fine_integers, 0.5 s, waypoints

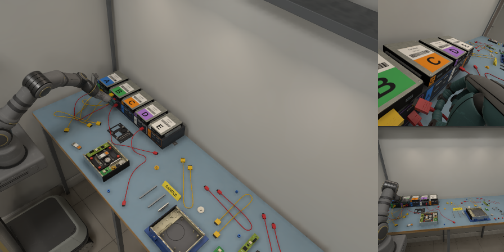R 611 18 77, 46 10 -88, 20 -98 -1, 0, tips 16 30 91, 18 42 92, 6 37 55. Base. Camera -26 -1078 1203, 54 45 -72, 71 -70 10
61091,1759,7657,-29824,-3003,-7366,0,1554,3030,9055,1780,4176,9170,571,3726,5476,0,0,0

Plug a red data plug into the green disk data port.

62063,1824,7472,-29825,-3005,-7364,20,1504,3496,8848,1737,3730,8879,574,3725,5458,13,-1,0
